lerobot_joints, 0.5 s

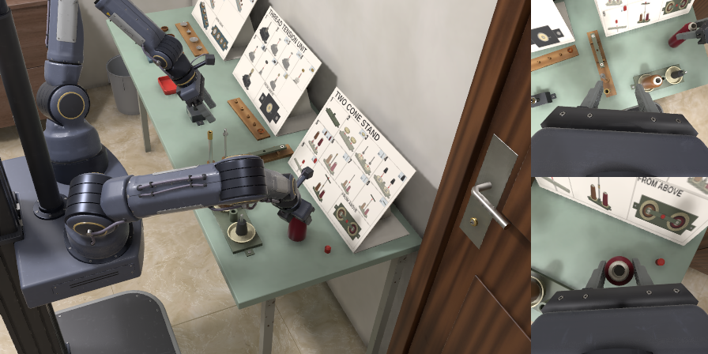R joints 21 61 24 92 95 -18 32, 602 -143 83, 43 26 -86, 50 -87 0, 47. L joints 15 17 21 126 123 -18 29, 453 175 264, 47 -17 -87, -35 -94 0, 59. Torso joints 574. Base. Camera 15 -1174 1302, 31 67 -67, 92 -39 4
{"right_j1.pos": 20.9, "right_j2.pos": 61.5, "right_j3.pos": 24.1, "right_j4.pos": 91.7, "right_j5.pos": 94.8, "right_j6.pos": -18.2, "right_j7.pos": 32.1, "right_grip.pos": 42, "left_j1.pos": 14.7, "left_j2.pos": 16.6, "left_j3.pos": 20.6, "left_j4.pos": 125.7, "left_j5.pos": 123.5, "left_j6.pos": -18.3, "left_j7.pos": 29.4, "left_grip.pos": 53, "t1.pos": 574.3, "forward.pos": 0.0, "left.pos": 0.0, "turn_left.pos": 0.0}

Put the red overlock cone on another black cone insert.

{"right_j1.pos": 18.4, "right_j2.pos": 48.3, "right_j3.pos": 26.1, "right_j4.pos": 105.1, "right_j5.pos": 95.1, "right_j6.pos": -20.3, "right_j7.pos": 40.0, "right_grip.pos": 33, "left_j1.pos": 14.7, "left_j2.pos": 16.6, "left_j3.pos": 20.5, "left_j4.pos": 125.7, "left_j5.pos": 123.4, "left_j6.pos": -18.3, "left_j7.pos": 29.4, "left_grip.pos": 53, "t1.pos": 574.4, "forward.pos": 0.1, "left.pos": -0.2, "turn_left.pos": 0.0}
